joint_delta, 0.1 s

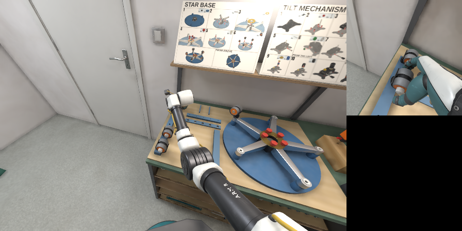R joints 58 -5 56 -12 -67 37, 742 -194 84, 13 23 -96, 87 -48 0, 78, tips 15 0 124, 23 93 126, 6 93 126, -10 40 66, -21 39 59. Torso joints 246. Base. Head -13 35. Camera 140 -22 608, 72 -18 -67, -22 -98 3

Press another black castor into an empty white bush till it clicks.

R501501499501501500493t500506500i500496500m500495500r500500500l500500500 B500500500
